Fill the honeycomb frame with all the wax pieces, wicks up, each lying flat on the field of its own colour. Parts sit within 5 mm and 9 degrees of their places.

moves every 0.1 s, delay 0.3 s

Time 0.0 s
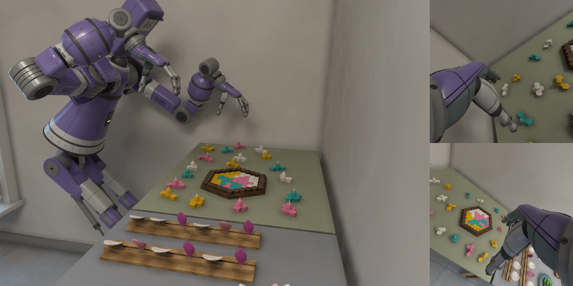C516 R456536508500600500598500482096t515488623i521606624m504606625r487607622e373527487 L519572604500600500402500518096t515512623i521394624m504394625r487393622e466580649

hold
B502498501
B508493503
B515485506
B523478508
B528472510
B533468512
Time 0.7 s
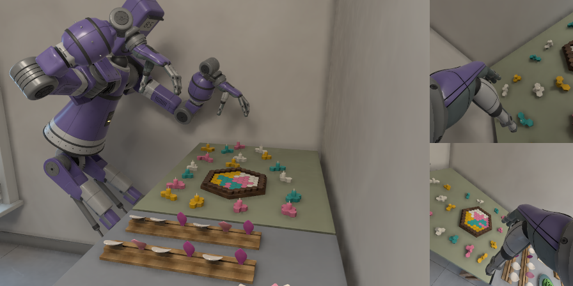C516 R459536506500600500598500483096t515488623i521606624m504606625r487607622e376527483 L521572603500600500402500517096t515512623i521394624m504394625r487393622e468580647

B535467513
B535466514
B533468513
B530471511
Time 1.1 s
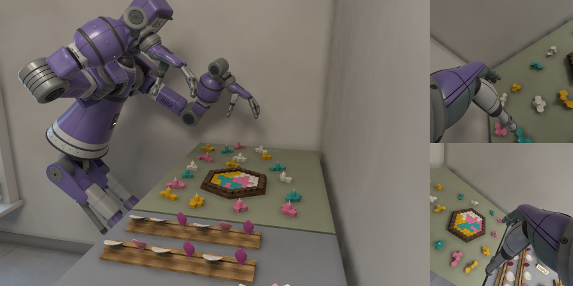C516 R473536494500600500599500486096t515488623i521606624m504606625r487607622e391526469 L533572592500600500401500514096t515512623i521394624m504394625r487393622e478580635

B526476509
B519481507
B511489505
hold
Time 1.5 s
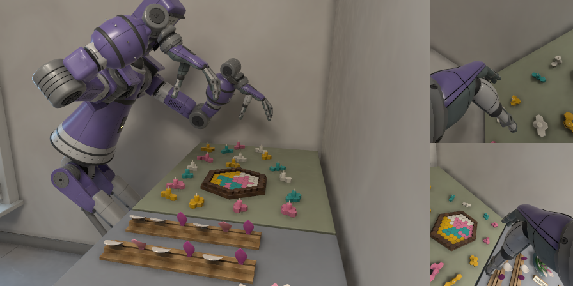C516 R488537482500600500599500489096t515488623i521606624m504606625r487607622e407526455 L544573583500600500401500511096t515512623i521394624m504394625r487393622e487580624

hold
hold
hold
hold
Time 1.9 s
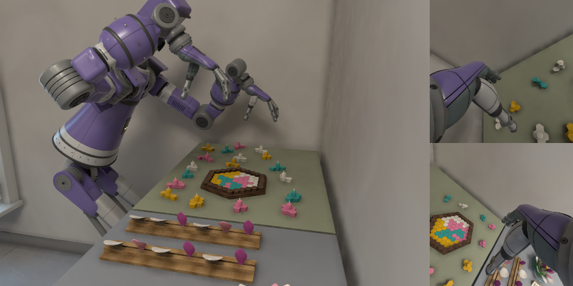C516 R491536480500600500600500490096t515488623i521606624m504606625r487607622e410526452 L547572581500600500400500510096t515512623i521394624m504394625r487393622e490580621

hold
hold
hold
Rr500497501
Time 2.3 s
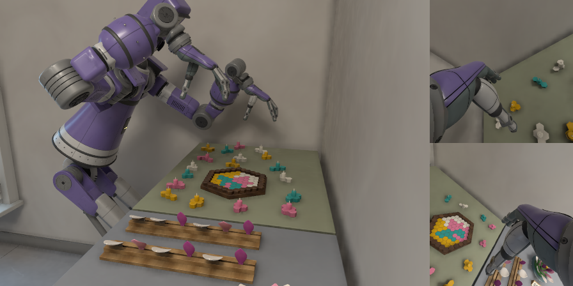C516 R491536480500600500600500490096t515488623i521606624m504606625r487607622e410527452 L546573581500600500400500510096t515512623i521394624m504394625r487393622e489580622

Ri501500500m501500500r500476499
Ri502500500m502500500r501442481
Ri502500500r502441455
Rr503464450
hold
Rr501500486
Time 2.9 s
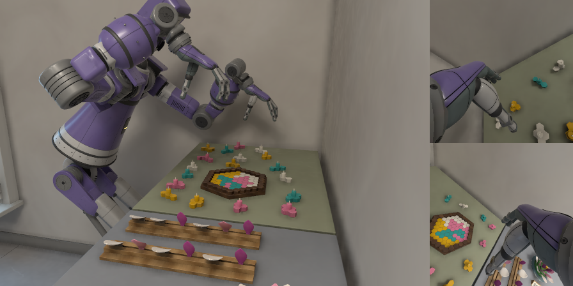C516 R491536480500600500600500490096t515488623i522605624m505606625r487576619e410527452 L547573581500600500400500510096t515512623i521394624m504394625r487393622e490580622

hold
Rr500500497 L501498500
L505491499500500498500e506492506
L510482498499500496500e511483511
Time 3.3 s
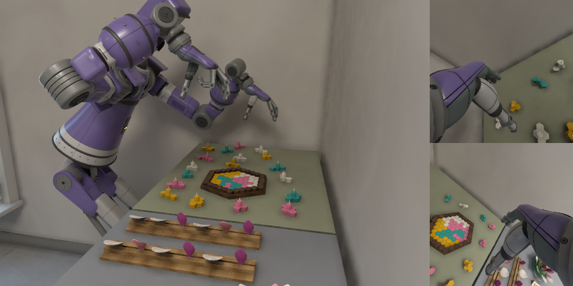C516 R491536480500600500600500490096t515488623i523606624m506606625r490540568e410527452 L547573581500600500400500510096t515512623i521394624m504394625r487393622e490580622

L515472499499500495500e516473513
L519464498498501495500e518465513
L521457498498500495500e519456515
L521453499498500494500e517452516
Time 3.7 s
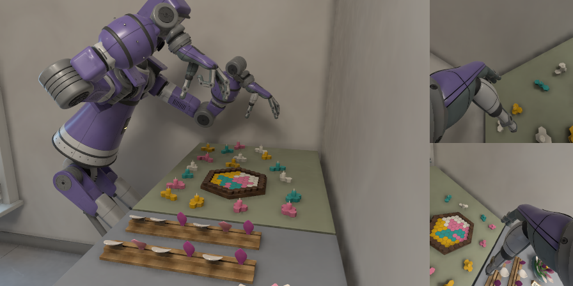C516 R491536480500600500600500490096t515488623i523606624m506606625r490540566e410526452 L549567581504600499401504510096t515512623i521394624m504394625r487393622e494573625

L520450500498500494500e514449516
L517451500497500494500e510455509
L515448501497499494500e507460499
L513449502497499494500e504464497
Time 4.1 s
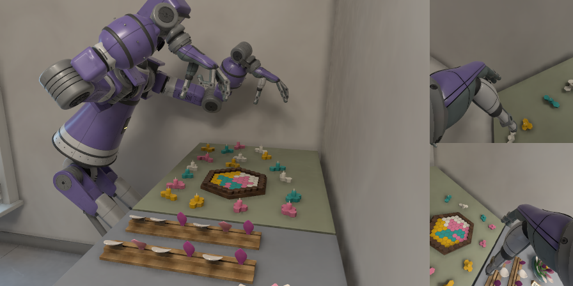C516 R492537480500600500600500490096t515488623i523606624m506606625r490540566e410527452 L558549580511599497401511510096t515512623i521394624m504394625r487393622e501553631

L512447503497499494500e502458501
L510448504497499495500e500459500
L508448505497498496500e497458500
L505448506496498497500e495458497
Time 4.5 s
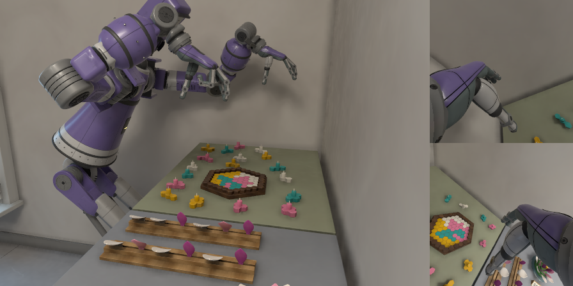C516 R491537480500600500600500490096t515488623i523606624m506606625r490540566e410527452 L565528580519598493402520508096t515512623i521394624m504394625r487393622e503536631

L503446508496498497500e492457498
L501449509496497497500e490457498
L499449512496496498500e486459498
L496448515495496499500
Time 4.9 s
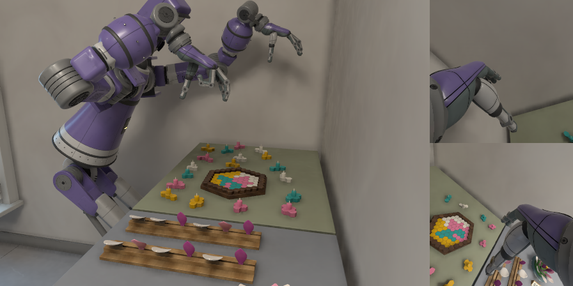C516 R491536480500600500600500490096t515488623i523606624m506606625r490540566e410526452 L568505583524596489403525505096t515512623i521394624m504394625r487393622e501518630

L493449518494496501500
L490454520493495503500
L489463521493494504500
L490474519495495504500
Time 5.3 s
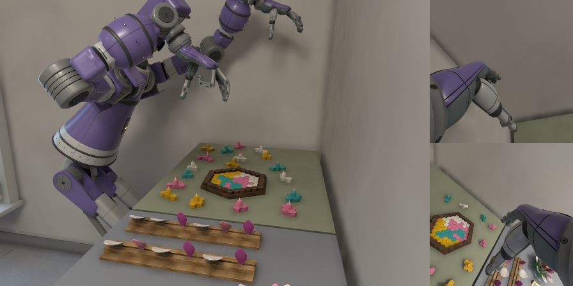C516 R491536480500600500600500490096t515488623i523606624m506606625r490540566e410526452 L568484588526595484403526498096t515512623i521394624m504394625r487393622e495500627

L493485514497496504500
L495492509498498503500
L498497504
L500499502
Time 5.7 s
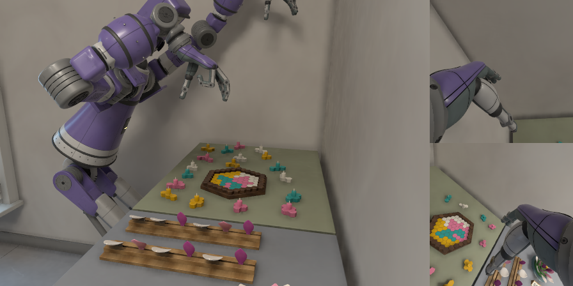C516 R491536480500600500600500490096t515488623i523606624m506606625r490540566e410526452 L563470596522595478403520489096t515512623i521394624m504394625r487393622e486487624

L500500501500499500500
L500500500
hold
hold
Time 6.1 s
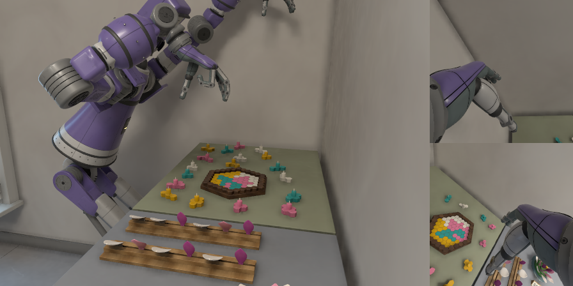C516 R491536480500600500600500490096t515488623i523606624m506606625r490540566e410526452 L562469597520595476402518488096t515512623i521394624m504394625r487393622e485485623

hold
R501501502502500500500
R502503507505500500500
R504506514509500501500
R506509522514500501500
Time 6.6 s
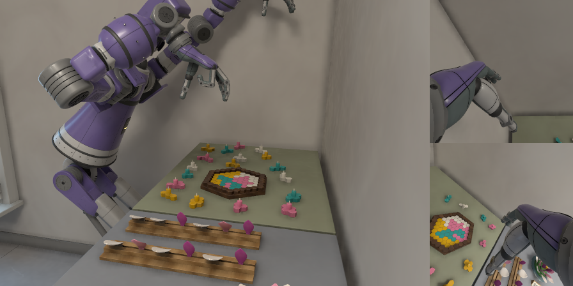C516 R491536480500600500600500490096t515488623i523606624m506606625r490540566e410527452 L562469598520595477402518487096t515512623i521394624m504394625r487393622e485485623

R506510528519501502500
R507511535524501503500
R507510541529502505500
R507507546534503507500e507511499
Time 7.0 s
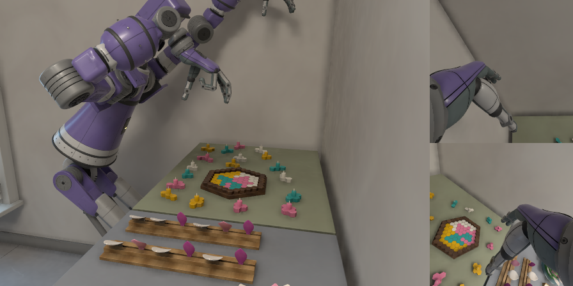C516 R493539488499599516599503490096t515488623i523606624m506606625r490540566e412529452 L562468598520595477402518487096t515512623i521394624m504394625r487393622e485485623

R506503550539505511500e508514499
R506498551543507515500e510516500 Le499499500
R507493552548509520500e510519500
R508486548552511526500e511520501
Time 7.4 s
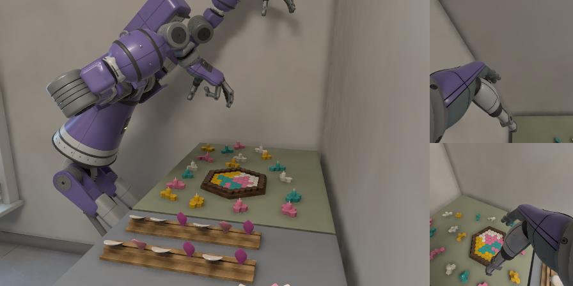C516 R496542507493582556598515490096t515488623i523606624m506606625r490540566e415534451 L562469597520595477402518487096t515512623i521394624m504394625r487393622e486486624

R511481540554512532500e511520502
R516479532555513538500e511522503
R522480522556513544500e511524504
R530485512558513550500e511525505
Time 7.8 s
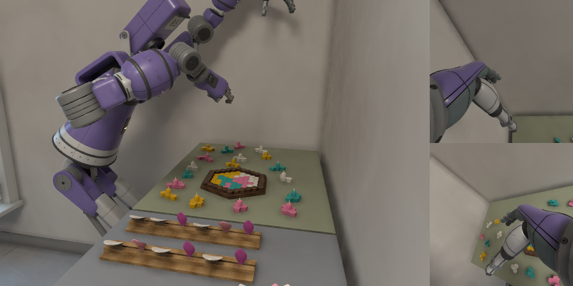C516 R498537527487532594590544498096t515488623i523606624m506606625r490540566e419540451 L562468597520595477402518487096t515512623i521394624m504394625r487393622e485485624

R537495502557512554500e511525506
R542507496557511558500e512526508
R546520493557509561500e515526510
R544532495555508561500
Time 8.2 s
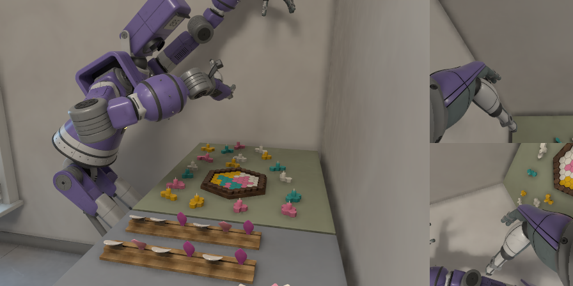C516 R510526537518444581546577544096t515488623i523606624m506606625r490540566e425553454 L562469598520595477402517487096t515512623i521394624m504394625r487393622e485485624

R542541499553507561500
R536545506551506559500
R529546514549505556500e526516515
R522543522545505553500e529511515
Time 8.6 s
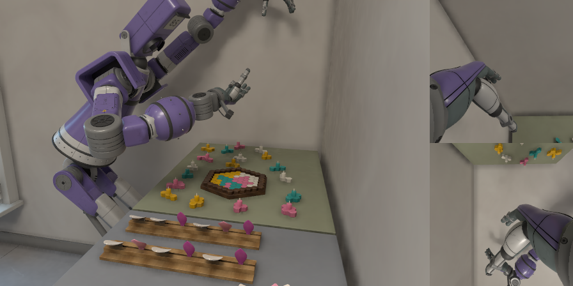C516 R531535532581445521500536593096t515488623i523606624m506606625r490540566e432563458 L562469597520595477402517487096t515512623i521394624m504394625r487393622e485485624

R516538529542506550500e533505516
R510534534538507548500e536501518
R504529537535508546500e537497519
R498525538531510543500e536492519
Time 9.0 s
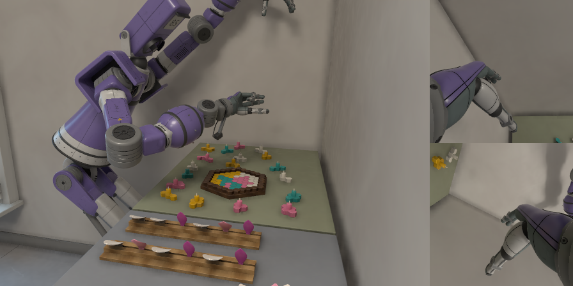C516 R544556538599515499506467594096t515488623i523606624m506606625r490540566e444569465 L562469597520595477402517487096t515512623i521394624m504394625r487393622e485485624

R493523538527512542500e536488520
R488521536522514539500e535485521
R484520533518516537500e533483521
R483517527513518533500e531481522
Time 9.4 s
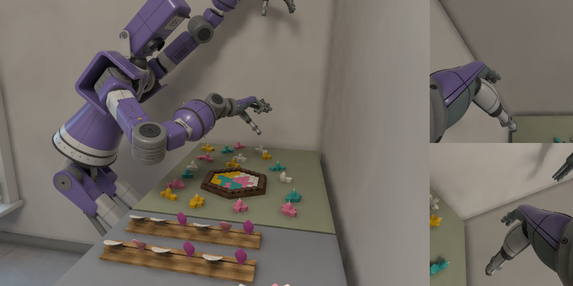C516 R544571554570571510549443566096t515488623i523606624m506606625r490540566e460566473 L562468597520595477402518487096t515512623i521394624m504394625r487393622e485485624

R482515522509519530500e528479521
R481513516506521527500e526477521
R482510510503522522500e522478520
R482508506500523519500e520477520
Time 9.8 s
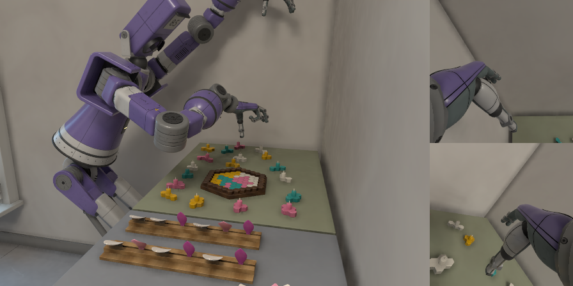C516 R536580567530594518586465537096t515488623i523606624m506606625r490540566e473559482 L562469597520595477402517487096t515512623i521394624m504394625r487393622e485485624

R484506501497523515500e518476520
R487504498496522511500e515477517
R488502495495521508500e513478517
R490500493494519505500e511480516
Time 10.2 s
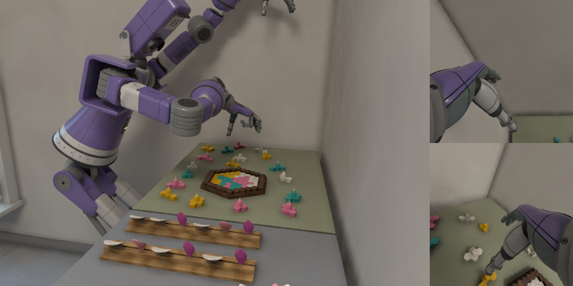C516 R528584571508598517599491510096t515488623i523606624m506606625r490540566e480552488 L562468597520595477402518487096t515512623i521394624m504394625r487393622e485485624

R492499492494517503500e509481515
R493498492494516502500e507484512
R495497493495513501500e505487510
R496498493496511500500e504489510
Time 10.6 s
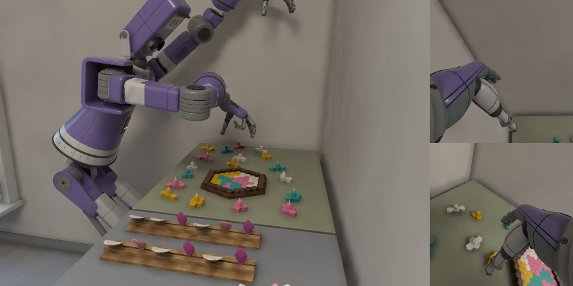C516 R522585569499600508597503476096t515488623i523606624m506606625r490540566e486541496 L562469597520595477402518487096t515512623i521394624m504394625r487393622e485485623

R497498494496508499500e503492506
R498498496497505499500e502494505
R499498498499503500500
hold
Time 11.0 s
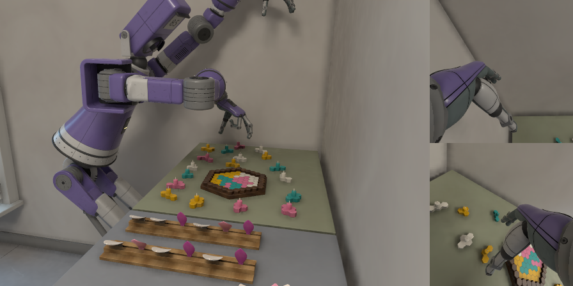C516 R520585565500600502591501458096t515488623i523606624m506606625r490540566e488536500 L562469598520595477402517487096t515512623i521394624m504394625r487393622e485485624

hold
hold
R500501500i500498501
R500505500t500506501i500491501m500494500e500498501
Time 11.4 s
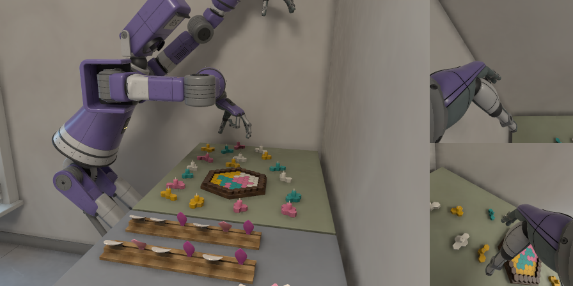C516 R519584564500600500589500455096t515488623i523606624m506606625r490540566e488535500 L562469597520595477402517487096t515512623i521394624m504394625r487393622e485485624

R500509500t500511501i500486501m500488500e500497500
R500515500t500512501i501488500m500488500e500497500
R500520501t500513500i501490500m500488500e501502503
R500523500t500512500i500489500m500488500
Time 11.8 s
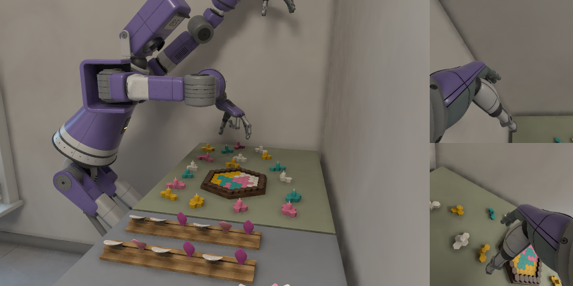C516 R519586564500600500589500455089t515494624i523596626m506600625r490540566e488535500 L562469598520595477402517487096t515512623i521394624m504394625r487393622e485485624

R500525500t500513500i500489500m500488500
R500522500t500513500i500489500m500488500
R500519500t500511500i500488500m500488500
R499513500499500500500t500510500i500494500m500489500
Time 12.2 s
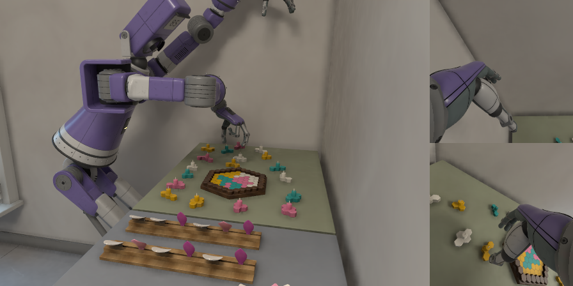C516 R519595564500600500589500455058t515510624i524582626m506584625r490540566e488538501 L562468598520595477402518487096t515512623i521394624m504394625r487393622e485485624

R499508500t500503500i500495500m500495500
R499503500500499500500t500503500m501496500
Rt500499500m500499500
R500500499t500508499i499495499m500495499r500500499
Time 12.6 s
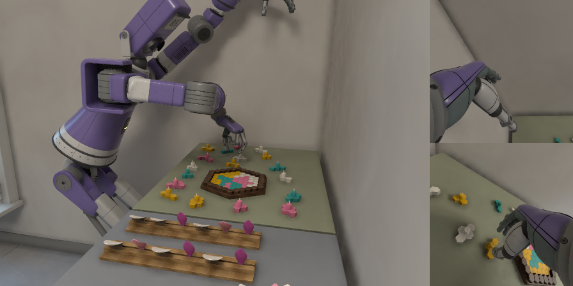C516 R519601564500600499589500455035t515522624i524572626m506571625r490540566e488541502 L562469597520595477402518487096t515512623i521394624m504394625r487393622e485485624

Rt500502500i500499500m500499500r500501500
R500501500t500506499i500497499m500497499
R500505500t500499500i500502500m500502500r500500501
R500510500i500502500
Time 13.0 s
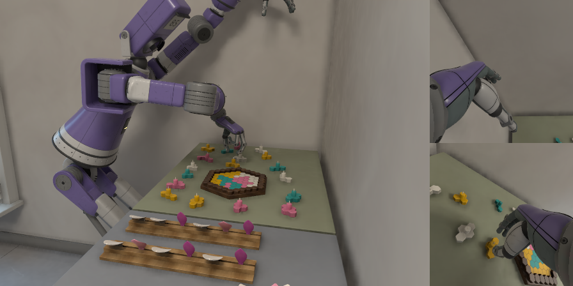C516 R519601564500600500590500456027t515526624i523567625m506568625r490540566e488542501 L562469597520595477402518487096t515512623i521394624m504394625r487393622e485485624

R500515500500501500500e500507502
R500519501e500508502
R500517501e500508502
R500512500e500506501
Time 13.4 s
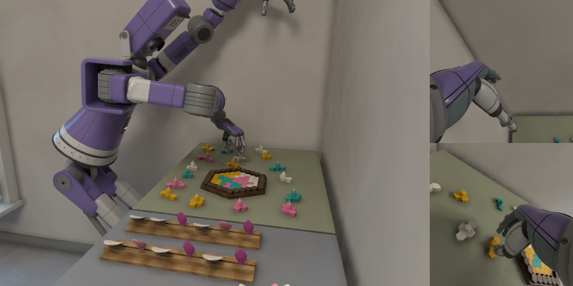C516 R519605564500600500589500455029t515525624i524569625m506569625r490540567e488544502 L562469597520595477402518487096t515512623i521394624m504394625r487393622e485485624

R500506500
hold
hold
hold
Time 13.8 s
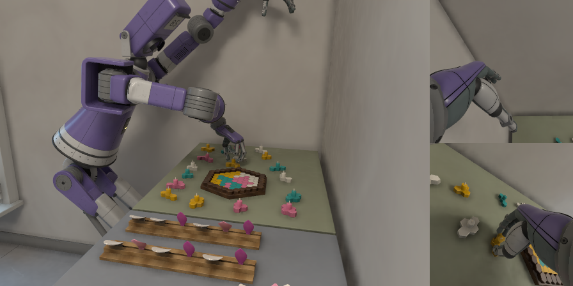C516 R519610564500600500589500455029t515525624i524569625m506570625r490540567e488546502 L562469597520595477402517487096t515512623i521394624m504394625r487393622e485485623

Rt500504500i500496500m500496500
hold
Ri500496500m500496500
Rt500503500i500496500m500496500
Rt500503500i500496500m500496500
Rt500503500i500495500m500496500
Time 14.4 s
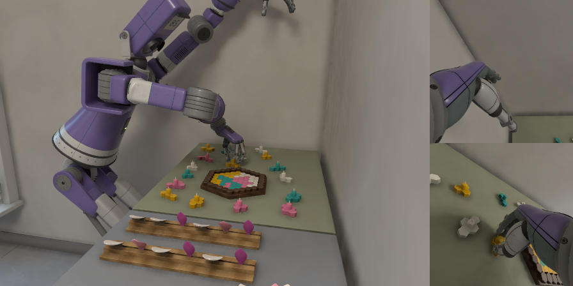C516 R519610564500600500589500455022t515528624i524566625m506566625r490540567e488546502 L562469597520595477402518487096t515512623i521394624m504394625r487393622e485485623

Rt500503500i500495500m500496500
Rt500503500i500495500m500496500
Rt500503500i500495500m500496500
Rt500503500i500495500m500495500
